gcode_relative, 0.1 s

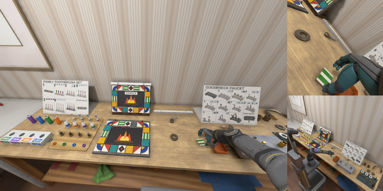R 405 -189 46, 2 0 -100, 99 16 2, 53, tips 13 6 105, 18 72 105, 4 72 105. Base. Camera 28 164 616, 83 6 -55, 7 -100 0

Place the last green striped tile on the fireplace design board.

G91 G1 X0.2 Y0.1 Z-6.4 A0.2 B0.3 C0.2 S54.0
